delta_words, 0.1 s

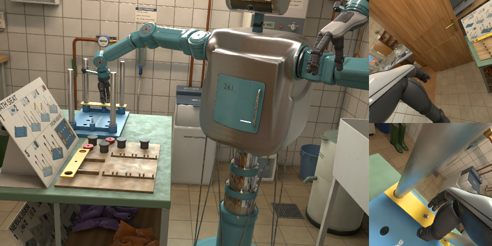R -371 532 1784, 10 94 -33, 3 33 94, 57, tips 15 11 124, 21 83 126, 4 83 125. L 359 136 884, 0 100 0, 81 1 58, 96, tips 15 12 123, 21 -106 124, 4 -106 125. Base. Camera 610, 2 33 94, 100 -8 0

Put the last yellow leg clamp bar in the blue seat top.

R up 29 near 12 ccw 1 close 2t500502500i500500500m500500500 L right 0
